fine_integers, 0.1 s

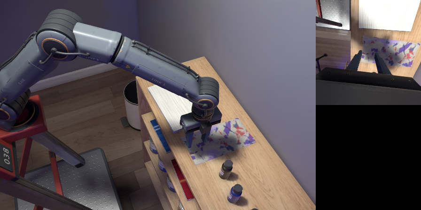R 620 -344 1006, 0 0 -100, 100 -3 0, 50. Camera 290 -783 1914, 23 57 -79, 93 -38 0
62015,-34446,100646,22532,21855,14,5007

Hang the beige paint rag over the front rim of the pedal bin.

62227,-34586,100130,21989,22330,51,5007
